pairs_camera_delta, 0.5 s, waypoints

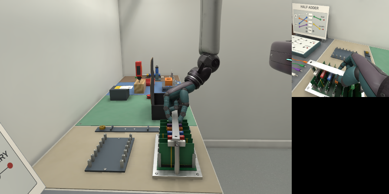R 95 71 680, -6 96 -26, -99 -3 11, 7, tips 16 32 124, 15 62 125, 7 45 63, -10 43 56, -22 41 51. Base. Camera 385, -3 -96 -27

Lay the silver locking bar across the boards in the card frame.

position x=+1 y=-1 z=+2 rotation rx=-0.1 ry=-1.9 rz=-0.6 grip=-7 thumb thumb_x=+0 thumb_y=+12 thumb_z=-3 index index_x=+2 index_y=-13 index_z=-4 middle middle_x=+0 middle_y=+0 middle_z=+0 ring ring_x=+0 ring_y=+0 ring_z=-1 little little_x=+1 little_y=-1 little_z=+0 | base forward=+0 left=+0 turn_left=+0.0
